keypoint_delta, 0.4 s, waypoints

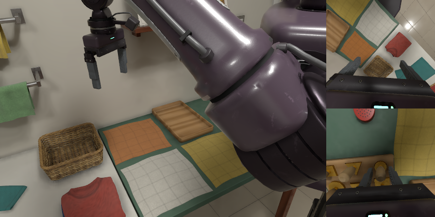R 350 583 852, 0 100 0, -89 0 -46, 44. L -156 243 603, 0 100 0, -45 0 -89, 110. Base. Camera 648, -2 51 86, 100 4 0

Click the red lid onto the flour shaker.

R512456487505500507493500492 L500500500500500500500500500 B500500500
